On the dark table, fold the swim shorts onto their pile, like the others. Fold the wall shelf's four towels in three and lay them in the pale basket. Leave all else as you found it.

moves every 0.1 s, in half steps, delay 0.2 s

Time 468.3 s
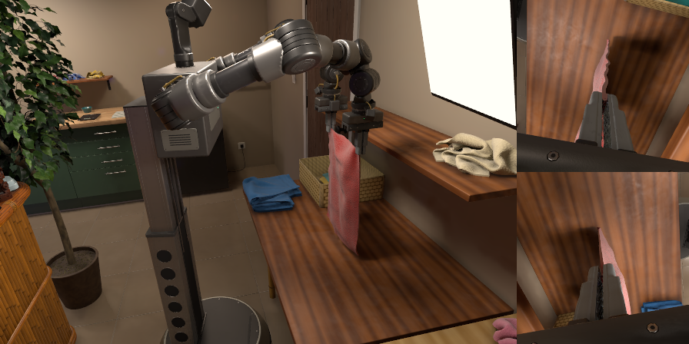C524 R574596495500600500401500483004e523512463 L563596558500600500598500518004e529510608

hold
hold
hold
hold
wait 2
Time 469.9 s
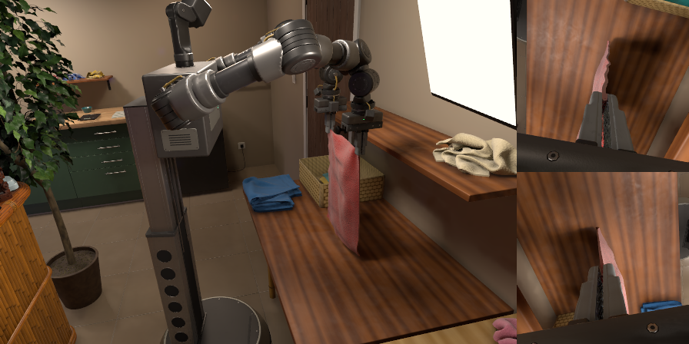C524 R574596495500600500401500483004e523512462 L563597558500600500598500518004e530510609

R478518495499500507500 L476524496497500508500
R472528494498500510500 L473526495498500510500
R469530495498500510500e501504497 L469528495498500510500
R462526494498500510500e496494496 L462524494499500512500
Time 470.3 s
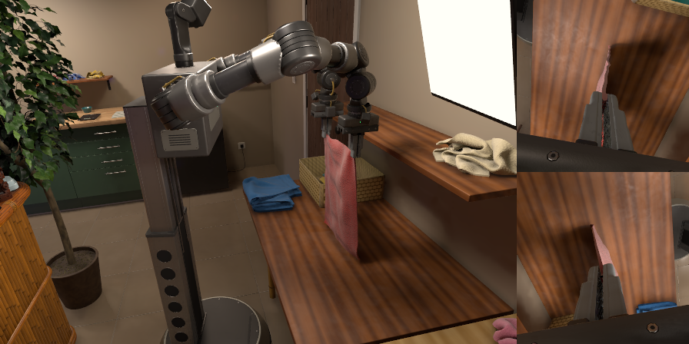C524 R570598494497600499402497483004e522513460 L559601558496600499598504518004e531513610

R454520492498500510500e495494489 L454520492498500510500
R448516490498500510500 L446518491498502510500
R446518491498500510500 L445516489498502510500
R446520491498500510500 L446518491498500510500
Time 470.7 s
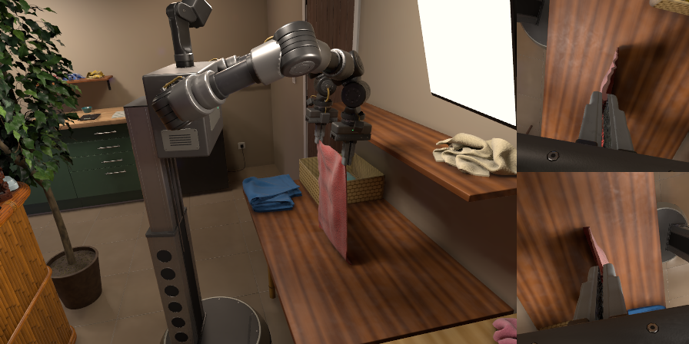C524 R562603493490599498402490483004e522513459 L551606556490599498598510518004e532517611

R448520490498500510500 L449520492498500510500
R451520491500500509500 L452522493497500508500
R452522493499500507500 L454522492499500507500
R452524493498500505500 L451524491499500507500
